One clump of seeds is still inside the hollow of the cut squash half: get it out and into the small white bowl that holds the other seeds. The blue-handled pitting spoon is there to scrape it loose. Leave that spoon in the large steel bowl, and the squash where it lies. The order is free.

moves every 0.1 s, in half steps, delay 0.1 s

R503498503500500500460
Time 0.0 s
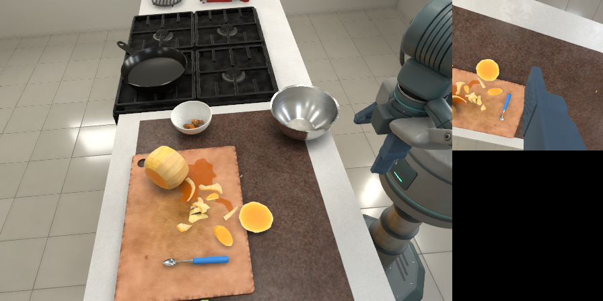C552 R564622332501600500506500400090e638525383

R488510502498500501460
R466528500497500503460
R436552498495502504470
R409570497493502504500
R395582495489502506500
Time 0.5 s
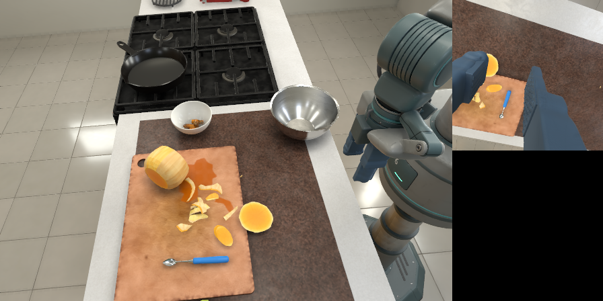C552 R553631331499600497506497400044e627528378

R394586497489502509500
R395584495489502512500
R395582495489502512500
R394584497488502510500
R391586496488502510500
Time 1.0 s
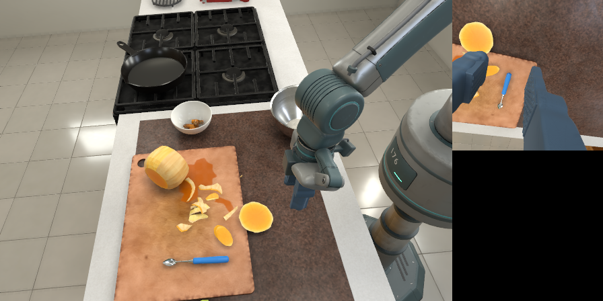C552 R526653330493599488504488401044e604539372

R392586495488502510500
R395586495489502512500
R398588496489502512500
R401592496489502512500
R404596496488502510500
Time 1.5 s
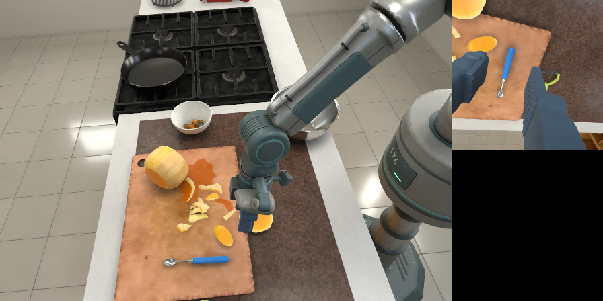C552 R499676328486597479504480402044e582559369

R407598497489502509500
R414596496492502509500
R422592497
R442574499497502505500
R462552501
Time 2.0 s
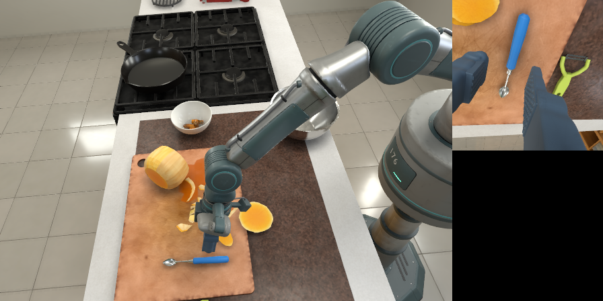C552 R478700327482595474504475403044e566584368

R480524501
R493508501
hold
hold
hold
hold
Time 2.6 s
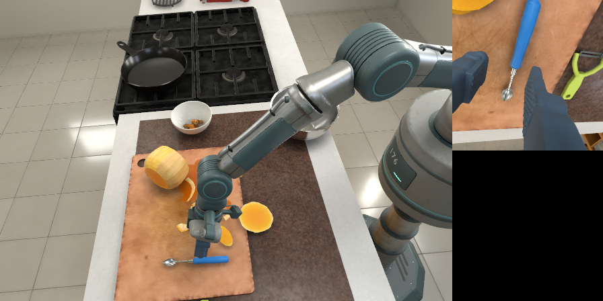C552 R475704327480594474504474403044e564589367

hold
R505492503
hold
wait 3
R500514500500500500481
R496534498
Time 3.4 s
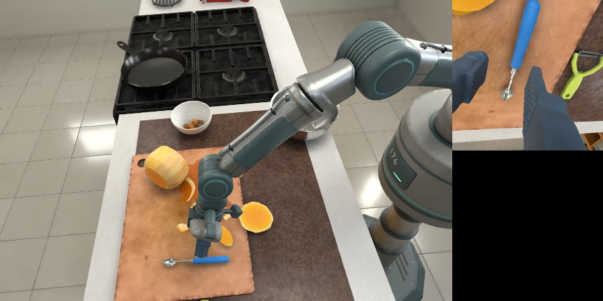C552 R476703327480594474504474403044e564589367

R493554495500502500500
R491558492
R494548492
R495534497
R497518500
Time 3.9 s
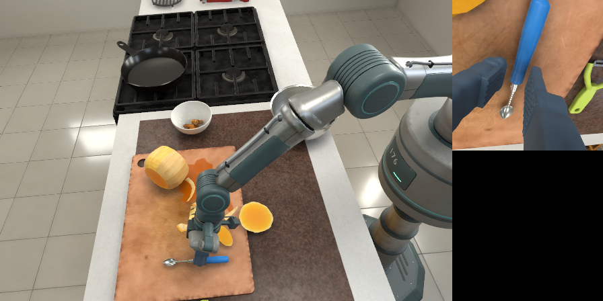C552 R474716325480595474503474403025e561601366

R498512501
R501506502
hold
R501506502500500500476
hold
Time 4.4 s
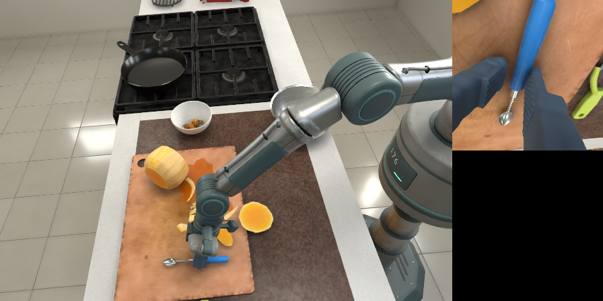C552 R473718325480595475503475403024e561602365

hold
R503500500
hold
hold
hold
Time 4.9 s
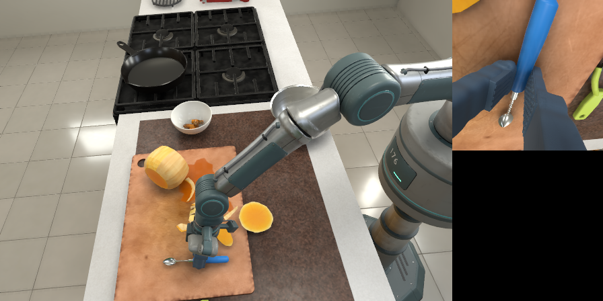C552 R473719325480595475503475403014e561603366

hold
R509488505
R517474512
R531444521500498500500
R545420533503494497500
R552400545509488495500
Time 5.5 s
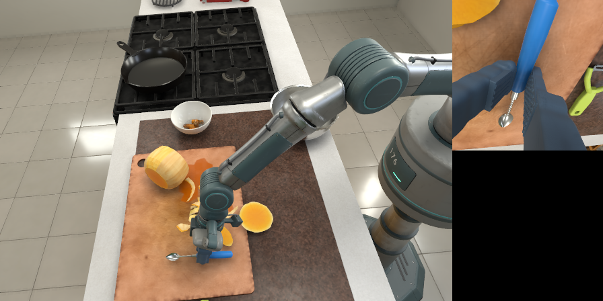C552 R478710328480595475504475403014e564590367

R557396557516482492500
R550400573522476492500
R542410592525472492500
R527428612525472492500
R515444625526472494500
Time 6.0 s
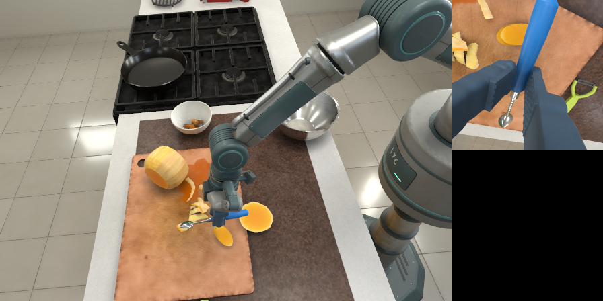C552 R489688348488599488523491403014e572569375

R498462633529470494500
R491476637530468496500
R485484639531468500500
R482486639531468503500
R482484639531468503500
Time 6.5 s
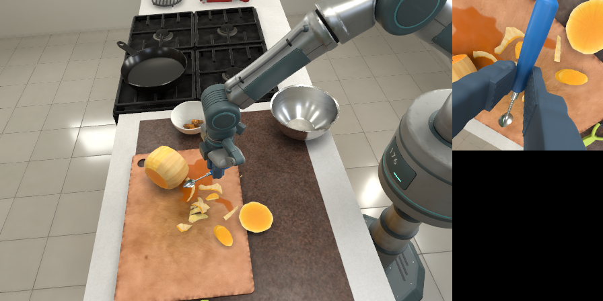C552 R486682381490599509548512413014e573566385

R482486639531468503500
R479486639531468506500
R478486637530468509500
R480488636529470510500
R476498631526472510500
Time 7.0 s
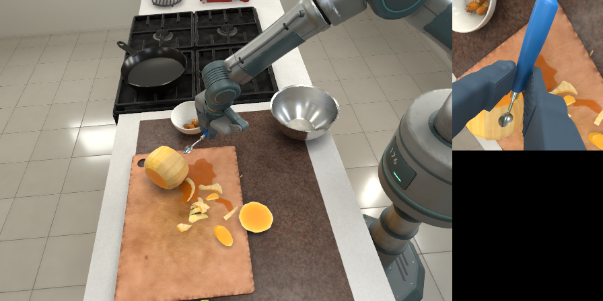C552 R481679414480594528568534435014e573565396

R469526616522474511500
R461554594520476512500
R461576550519478510500
R468578511515484509500
R479562487509490505500
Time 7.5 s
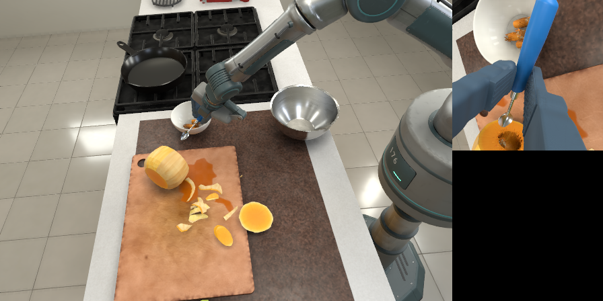C552 R473693433467587537575548455014e567575403

R487538485
R495516491
hold
hold
hold
hold
